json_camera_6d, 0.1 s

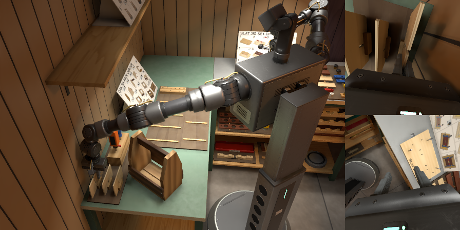R 585 -297 1878, -5 50 86, 35 -80 48, 62. L -378 306 1511, -2 76 65, -99 -10 9, 4. Base. Camera 1264, -3 -76 -65
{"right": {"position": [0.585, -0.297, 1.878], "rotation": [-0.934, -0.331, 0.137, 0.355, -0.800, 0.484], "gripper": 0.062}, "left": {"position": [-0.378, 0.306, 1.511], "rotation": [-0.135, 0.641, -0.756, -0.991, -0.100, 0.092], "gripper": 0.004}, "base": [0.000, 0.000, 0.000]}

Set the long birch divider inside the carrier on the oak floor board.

{"right": {"position": [0.586, -0.297, 1.877], "rotation": [-0.933, -0.332, 0.136, 0.355, -0.800, 0.484], "gripper": 0.062}, "left": {"position": [-0.376, 0.279, 1.487], "rotation": [-0.135, 0.642, -0.755, -0.991, -0.102, 0.091], "gripper": 0.000}, "base": [0.000, 0.000, 0.000]}
